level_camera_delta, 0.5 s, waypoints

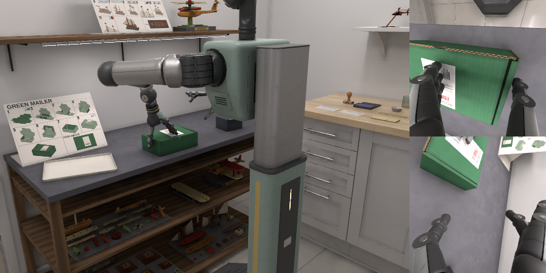R -36 458 1911, -74 67 -1, -64 -70 31, 106, tips 0 -62 145, 23 103 129, 0 61 146, -23 95 135. L -217 550 1680, 19 96 20, -72 28 -64, 126, tips 0 76 145, 23 -74 147, 0 -74 146, -23 -74 147. Base. Camera 1423, 0 31 95, 100 1 0

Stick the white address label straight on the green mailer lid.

R500500500500500500501t500500500i500500500m500500501r500505496 L493437508498500506500t500500500i500500500m500500500r500501501 B500500500
